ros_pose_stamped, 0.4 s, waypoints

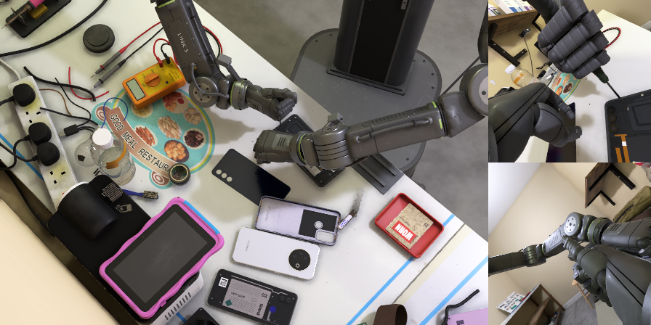R 374 -88 133, -64 76 8, 76 63 16, 0, tips 59 78 67, 19 36 49, 5 34 43, -10 33 39, -23 30 41. L 488 -124 38, 0 -21 -98, 0 98 -21, 6, tips 13 -26 104, 13 -53 105, 6 -37 63, -8 -34 55, -18 -33 50. Base. Camera 1045 67 1380, -36 -16 -92, -34 94 -3
right_pose: {position: {x: 0.3739, y: -0.0876, z: 0.1330}, orientation: {x: -0.237, y: -0.636, z: -0.362, w: 0.639}}
right_gripper: {position: 0.0000}
right_thumb: {thumb_x: 0.0586, thumb_y: 0.0777, thumb_z: 0.0672}
right_index: {index_x: 0.0192, index_y: 0.0356, index_z: 0.0493}
right_middle: {middle_x: 0.0049, middle_y: 0.0344, middle_z: 0.0435}
right_ring: {ring_x: -0.0099, ring_y: 0.0333, ring_z: 0.0392}
right_little: {little_x: -0.0234, little_y: 0.0299, little_z: 0.0410}
left_pose: {position: {x: 0.4883, y: -0.1241, z: 0.0380}, orientation: {x: 0.000, y: 0.994, z: -0.105, w: 0.000}}
left_gripper: {position: 0.0061}
left_thumb: {thumb_x: 0.0125, thumb_y: -0.0264, thumb_z: 0.1041}
left_index: {index_x: 0.0128, index_y: -0.0535, index_z: 0.1054}
left_middle: {middle_x: 0.0055, middle_y: -0.0367, middle_z: 0.0626}
left_ring: {ring_x: -0.0083, ring_y: -0.0337, ring_z: 0.0553}
left_little: {little_x: -0.0176, little_y: -0.0332, little_z: 0.0498}
base: {forward: 0.0000, left: 0.0000, turn_left: 0.000}

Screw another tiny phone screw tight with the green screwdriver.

right_pose: {position: {x: 0.3739, y: -0.0876, z: 0.1331}, orientation: {x: -0.239, y: -0.637, z: -0.363, w: 0.637}}
right_thumb: {thumb_x: 0.0541, thumb_y: 0.0806, thumb_z: 0.0671}
right_index: {index_x: 0.0187, index_y: 0.0370, index_z: 0.0470}
right_middle: {middle_x: 0.0044, middle_y: 0.0377, middle_z: 0.0437}
right_ring: {ring_x: -0.0101, ring_y: 0.0349, ring_z: 0.0390}
right_little: {little_x: -0.0236, little_y: 0.0309, little_z: 0.0399}
left_pose: {position: {x: 0.4883, y: -0.1245, z: 0.0379}, orientation: {x: 0.000, y: 0.994, z: -0.105, w: 0.000}}
left_gripper: {position: 0.0058}
left_thumb: {thumb_x: 0.0125, thumb_y: -0.0263, thumb_z: 0.1041}
left_index: {index_x: 0.0132, index_y: -0.0531, index_z: 0.1052}
left_middle: {middle_x: 0.0055, middle_y: -0.0368, middle_z: 0.0622}
left_ring: {ring_x: -0.0083, ring_y: -0.0336, ring_z: 0.0553}
left_little: {little_x: -0.0179, little_y: -0.0340, little_z: 0.0488}
base: {forward: -0.0003, left: 0.0004, turn_left: 0.000}
